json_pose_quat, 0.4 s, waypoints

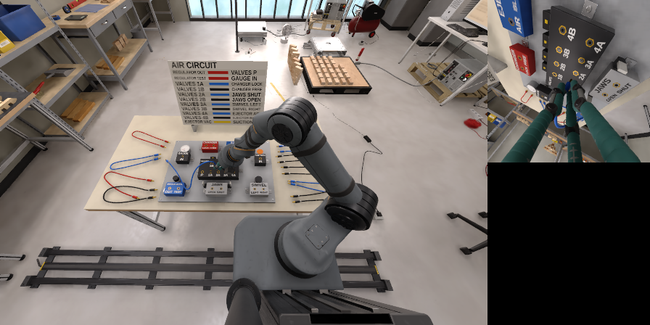R 446 299 102, 24 45 -86, -40 -76 -51, 15. Base. Head 0 57. Camera 10 169 816, 54 0 -84, 0 -100 0
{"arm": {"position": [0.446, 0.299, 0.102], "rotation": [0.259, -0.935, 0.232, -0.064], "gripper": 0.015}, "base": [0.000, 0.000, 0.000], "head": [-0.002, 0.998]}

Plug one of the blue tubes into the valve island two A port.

{"arm": {"position": [0.445, 0.295, 0.091], "gripper": 0.000}, "base": [0.000, -0.001, 0.000], "head": [-0.011, 1.000]}
